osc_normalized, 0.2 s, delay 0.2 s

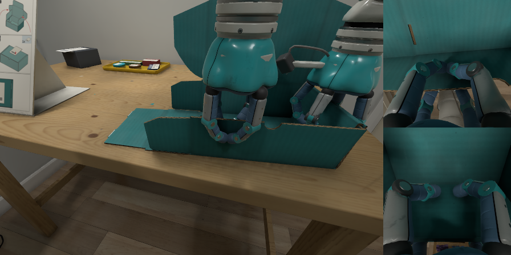R 450 -169 30, 0 2 -100, 71 -70 -1, 29, tips 0 -20 117, 20 0 117, 0 23 118, -16 0 120. L 368 -7 53, 2 0 -100, 65 -76 1, 2, tips 0 6 121, 7 0 122, 0 -9 122, -7 0 122. Base. Head 9 33. Camera 165 14 193, 83 13 -55, 16 -99 0

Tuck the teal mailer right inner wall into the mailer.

[-0.001, -0.005, 0.005, 0.034, -0.003, -0.001, 1.00, 0.000, 0.029, -0.010, -0.023, 0.000, -0.008, 0.000, -0.017, -0.007, 0.028, 0.000, -0.009, 0.000, 0.000, 0.000, 0.000, 0.000, 0.000, 1.00, 0.000, 0.000, 0.000, 0.000, 0.000, 0.000, 0.000, 0.000, 0.000, 0.000, 0.000, 0.000, 0.000, 0.000, 0.000, 0.000, 0.000]
